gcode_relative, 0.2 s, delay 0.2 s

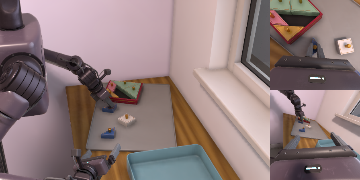R 296 -158 154, 54 84 -7, 78 -46 43, 110. L 418 312 46, 52 17 -84, 31 -95 0, 13. Base. Camera 137 -1140 959, 23 84 -49, 97 -26 1

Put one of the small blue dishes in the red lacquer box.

T2 G91 G1 X0.8 Y0.6 Z25.0 A0.0 B0.1 C0.5 S0.3
